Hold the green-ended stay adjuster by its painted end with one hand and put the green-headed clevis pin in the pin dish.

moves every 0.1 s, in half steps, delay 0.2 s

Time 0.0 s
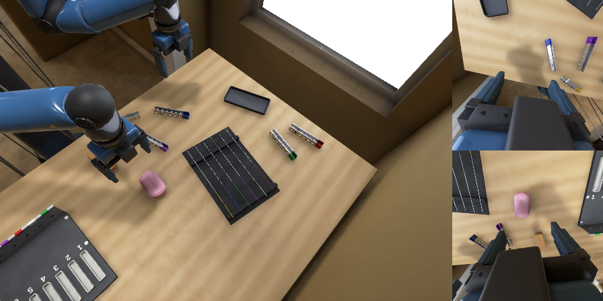C563 R443649317500600500436500423094e363599321 L464649400500600500436500423094e387613406

hold
B500503499
B500509495
B500518491
B500527487
B499535483
B499541480
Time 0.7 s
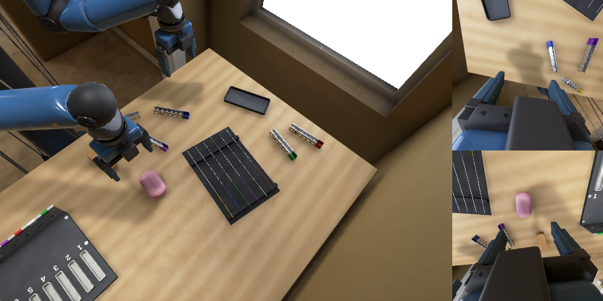C563 R445649318500600501435501424094e365599323 L467649401501600501435501424094e390613408

B500545477
B501548475
R500500498 B500550474
B500551475
B500549476
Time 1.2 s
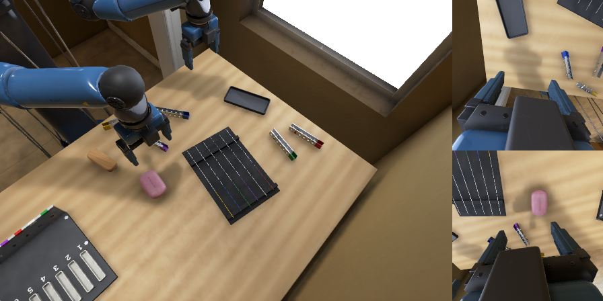C563 R456649328500600500429500430094e376599338 L485649408500600500428500430094e408613421

B500545477
B500541479
B500535482
B500527486
B500518491
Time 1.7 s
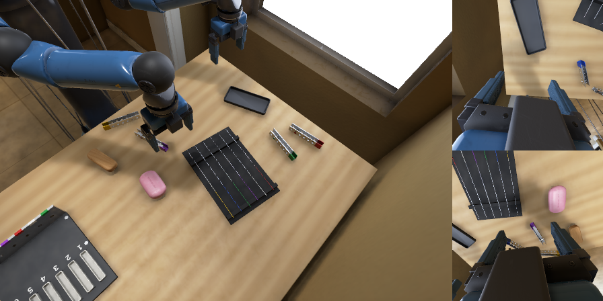C563 R468649337500600500423500437094e389599354 L504649414500600500423500437094e429613434

B500510495
hold
hold
hold
hold
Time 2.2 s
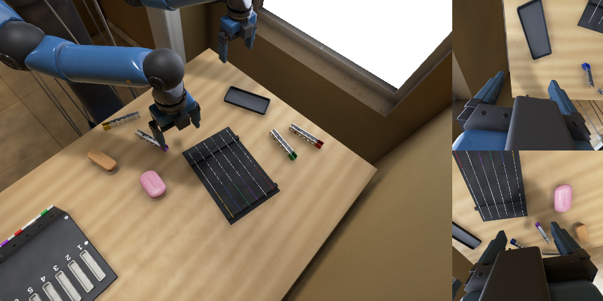C563 R471649338500600500421500439094e394599360 L509649415500600500421500439094e436613437

hold
hold
R500504500 L500504500
R498516500e500516500 L498514500e500516500
R498530500e500534500 L498530500e500534500
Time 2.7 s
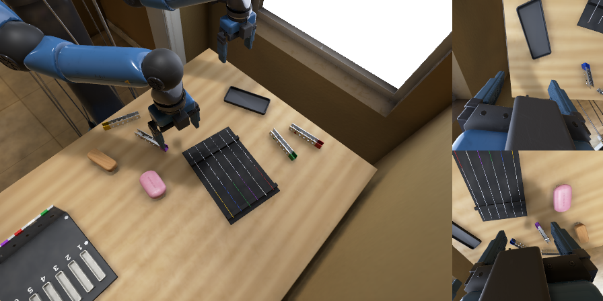C563 R471649338500600500421500438094e394599359 L509649415500600500421500439094e436613437

R498544500e500542500 L500544500e500542500
R502550500e500540500 L502552500e498540500
R502546500e500540500 L500546500e498540500
R500540500e500540500 L500540500e500540500
R498538500e500540500 L498538500e500540500
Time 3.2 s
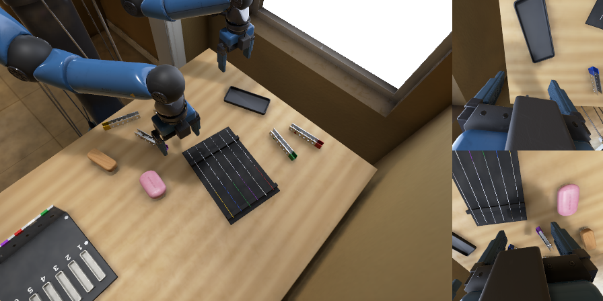C563 R471660338500600500421500439094e394607360 L509660415500600500421500439094e436622438

R498536500e500540500 L498536500e500540500
R500528500e502540500 L500528500e504540500
R500514500e502526500 L500514500e504528500
hold
hold
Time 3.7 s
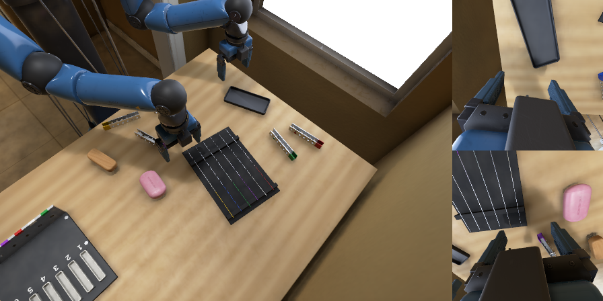C563 R471670338500600500421500439094e394618360 L509670415500600500421500439094e436633437

hold
hold
R523492506499492488490 L522498465494502497495
R545486511497484474480 L545496431489502491491
R552484512495482470500 L554496420487502489500
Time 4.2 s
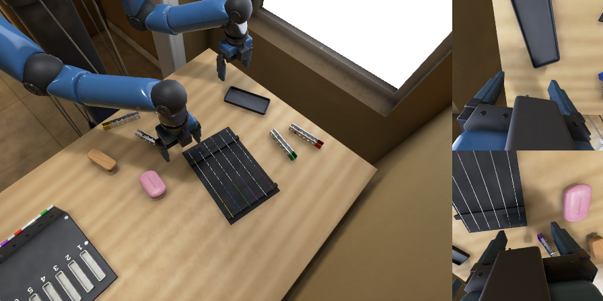C563 R471669339501600500422501438094e394619359 L510670414500600499421500439094e436634437

R552484512495482470470 L553496420487504489490
R552480512497482470500 L552494420487504489500
R552480512497482470478 L550494420485502490495
R550480515495482470500 L552494420485502490500
R550480515495484470490 L552494420485504490495
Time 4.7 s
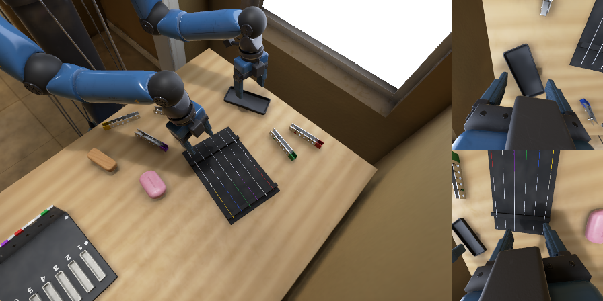C563 R486664342529596498436518425057e392621361 L524668392510599487419500441076e447632432

R550480515497484470500 L552494420485504490500
R550480515497482470490 L552492420487502489496
R550480515497482470500 L551492418487502489500
R546480513497484472500 L548494424487504489500
R527486509498490484500 L529496455491502493500
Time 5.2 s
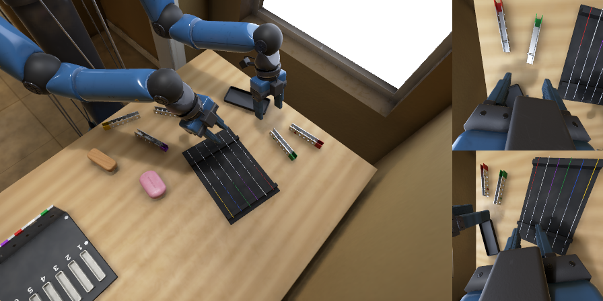C563 R500659346555584501457529415034e391621362 L538667369518595474418500443067e458629424

R508494503499496494500
L500498500
hold
hold
hold
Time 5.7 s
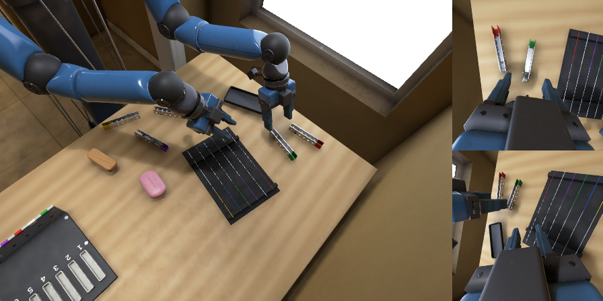C563 R505657347563578504465532412034e391621362 L543666361521593469417500444067e463626419

L525518467500500500489
L547534434500500500478
L554536422
L550536426500502500469
L538538443
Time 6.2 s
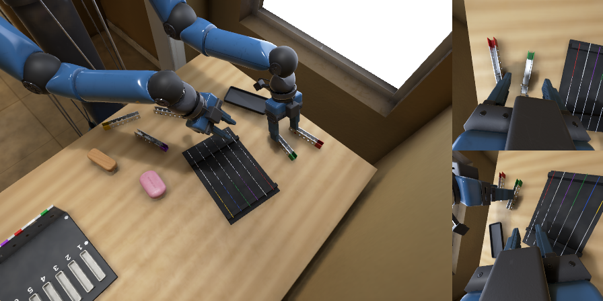C563 R505657347563578504465532412034e391621362 L549671351521593469417500444066e469622415

L524540463498500500489
L512536483
L504528496
L498516500
hold
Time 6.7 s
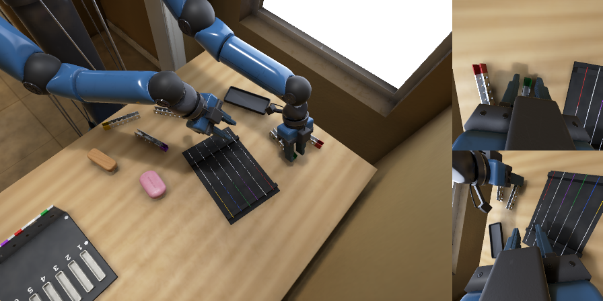C563 R505657347563578504465532412034e391621362 L557682340520593468417499445035e481610404

hold
L500500500500500500466
hold
hold
hold
L500498500
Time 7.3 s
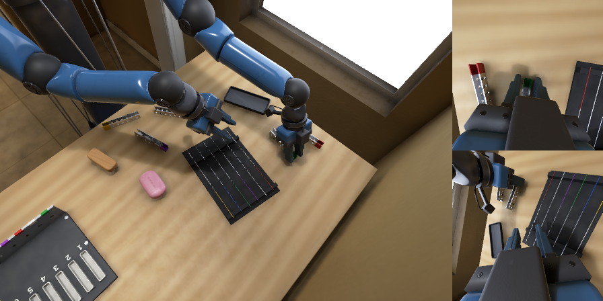C563 R505657347563578504465532412034e391621362 L557683340520593468417499445022e481610403

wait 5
L498498500
hold
hold
hold
R508498503500498496497 L498464496488502503500
R517496504497496494500 L495430494474502505500
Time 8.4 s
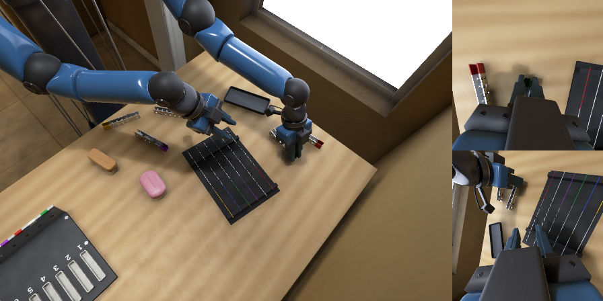C563 R505657347563578504465532412034e391621362 L557683340520593468417499445016e481610403

R519494506497494492500 L492434499467502508500
R519494506499494490495 L488454501465504508500
R519494504499496492500 L486466502465504508500
R519494504499496492497 L484470502465502508500
R519494504499496492500 L484472502463502508500
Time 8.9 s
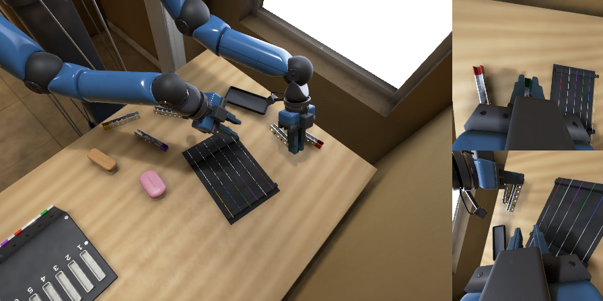C563 R510656348568573506471533410025e392621362 L555669339514582445416480449016e478616411

R519494504499496492497 L484470502462502506500
R519494506499494490500 L484468504464504506500
R519494506499494490497 L482470504465504508500
R519494504499496492500 L484470504465502508500
R519494504499496492497 L484470504465502508500
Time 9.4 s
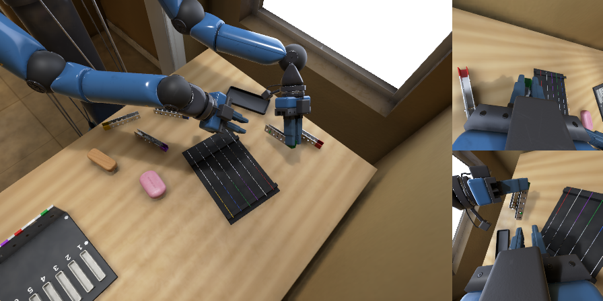C563 R515654349573568508478534409016e394619362 L550661340507559420417459462016e474621419

R521496506499494492500 L484468504465504508500
R523502506499494492500 L485470506465504508500
R535518506 L485468506464502506500
R545530509 L485470508466502506500
R531522507 L492482505480502504500
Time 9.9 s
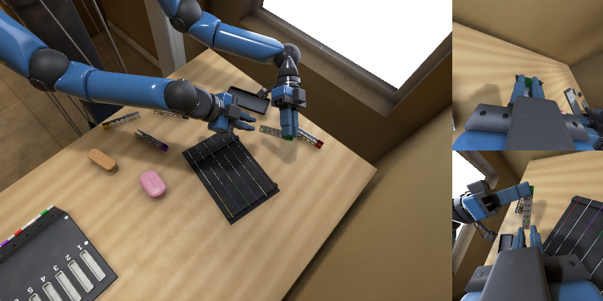C563 R522655350577563511485535407013e397617361 L546653341501530405421442481016e471623424

hold
L498498500
hold
hold
R500500500
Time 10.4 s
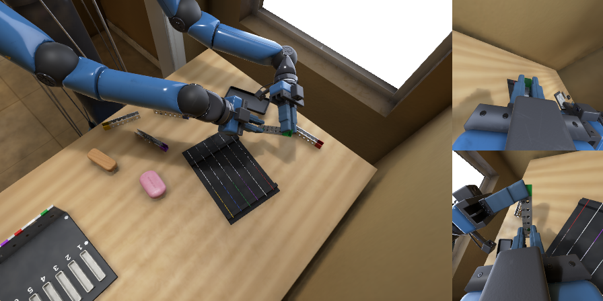C563 R527658351577563511485535407013e404612361 L545650342500518402422439489016e470624425

R504506502500500498500
R508516503
R509520505500500498500
R509516505500500498500
R506512503
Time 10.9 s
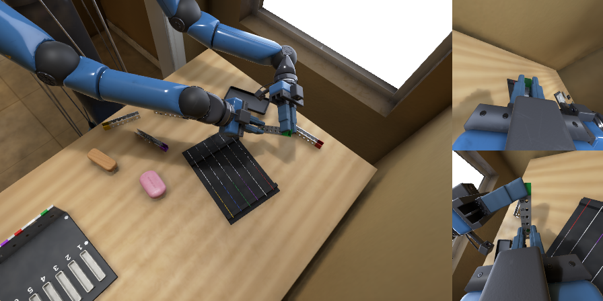C563 R528661352578562511485535407013e405611361 L545650342500518402422439489016e470624425

R506508503
R506504501
hold
R500500500 L498498500498500502500
R500500500500500500486
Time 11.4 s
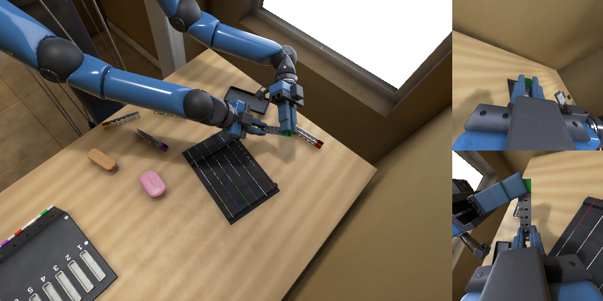C563 R530663352578561511486535407014e408609361 L545650342500518402421439489016e470624425

hold
hold
hold
hold
hold
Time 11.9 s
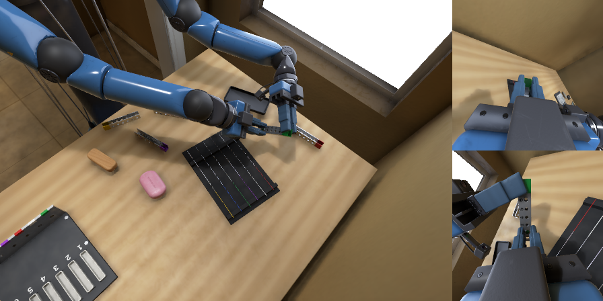C563 R530663352578561511486535407009e408609361 L545650342500517402422439489016e470624425

R498500500
R494496499 L498498500
R488490499
R484486498
R482486498
R481486496
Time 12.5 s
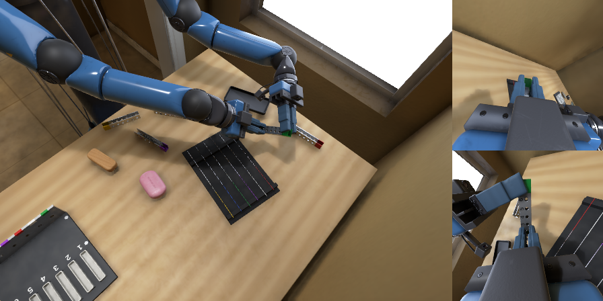C563 R529662352578561511486535407008e406610361 L545650342500517402422438489016e470624425

R481484496
R488490499
hold
R500500500
hold
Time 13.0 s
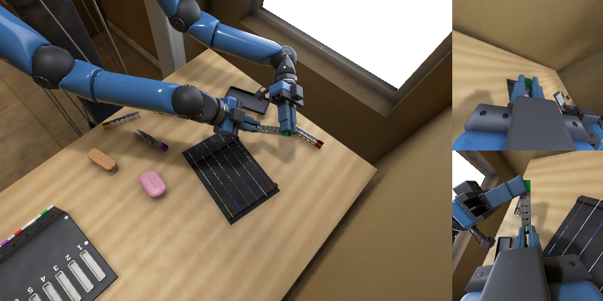C563 R524659351578561511486535407008e400615361 L544650342500517402422438489016e470624425

R498500504 L500502500504500500500
R489504525498494502500 L506512497516498496500
R479508549498488504500 L511524495530498495500
R476510559498488504500 L513528494536498494500
R474512559498488504500 L516530496535496492500
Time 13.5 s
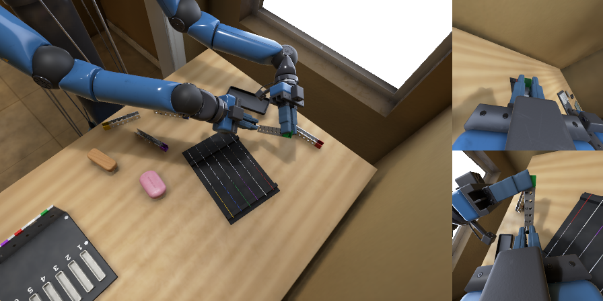C563 R523660355577562513488534407008e400616362 L546652341501526403421441484016e470624425

R474510559498486504500 L516530496535496492500
R474510559498486504500 L515528494535498492500
R476510559498486504500 L516528496535498492500
R474512557499486506500 L514530498538496494500
R474510559499486506500 L516528498538496494500
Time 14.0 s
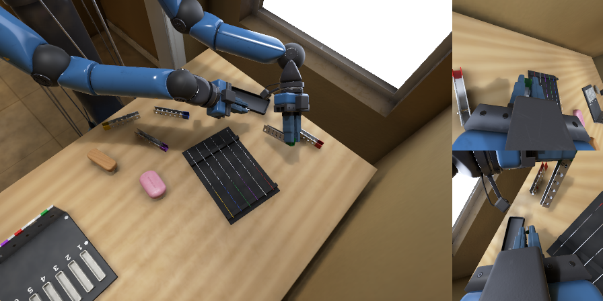C563 R516663372572566521498532405008e395620367 L550660340506556417418456464016e473622421

R476510559498486504500 L514526498535498492500
R476512559498486504500 L514526498535498492500
R478514555498486504500 L514528500537496492500
R489522549499486506500 L514526498537496492500
R501534544499486506500 L512530501536496494500
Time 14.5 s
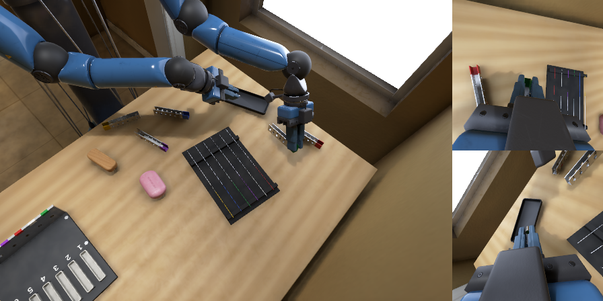C563 R510666388566570529510531405008e391622372 L554669339513580442416478450016e476618414

R518546534498486504500 L510542503530498495500
R527552527498486504500 L506552503524498495500
R522538518498492504500 L502544502516498496500
R513522511 L500528502508500497500
L498512502
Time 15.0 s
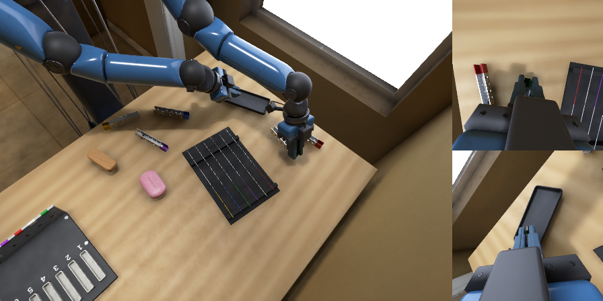C563 R513677398558573536520530407008e400616374 L557680340520592467417498445016e480611405

hold
L498498500
hold
R500502500
hold
